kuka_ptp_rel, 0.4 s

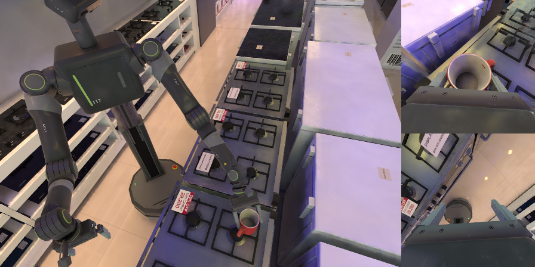R joints 48 11 68 13 -115 8, 641 -234 198, 0 0 -100, 0 -100 0, 110. L joints 48 18 19 -123 24 -49, 793 327 61, 77 -14 -63, -18 -98 0, 84. Torso joints 916. Camera 998 91 953, -63 22 -75, 42 90 -8

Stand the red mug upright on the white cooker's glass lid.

R: PTP_REL {A1 0.02, A2 0.03, A3 -0.07, A4 0.04, A5 0.05, A6 -0.02}
L: PTP_REL {A1 0.19, A2 -0.16, A3 -0.13, A4 -1.51, A5 -0.09, A6 1.50}
L: GRIP(68.2)
